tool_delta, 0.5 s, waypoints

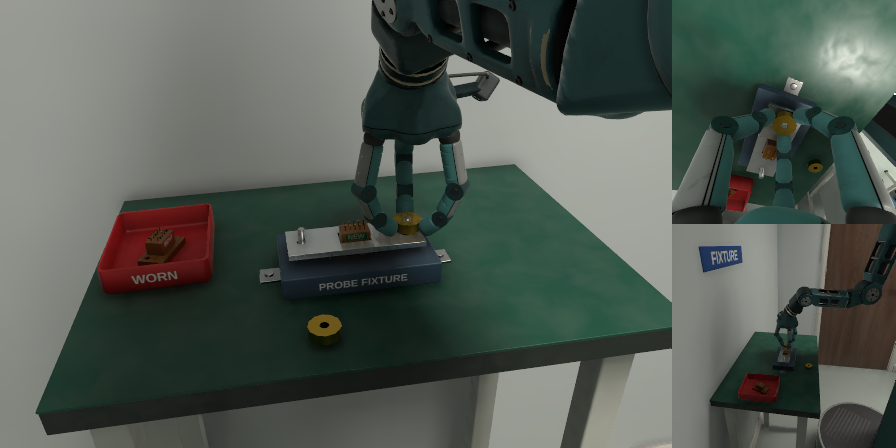R 64 270 503, 0 100 0, -2 0 -100, 26, tips 0 -21 153, 19 11 153, -19 11 153. Base. Camera 326, -2 48 88, 100 4 0

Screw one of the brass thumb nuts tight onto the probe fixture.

R500501500500500576481t500524486i471483480m529483479 B500500500
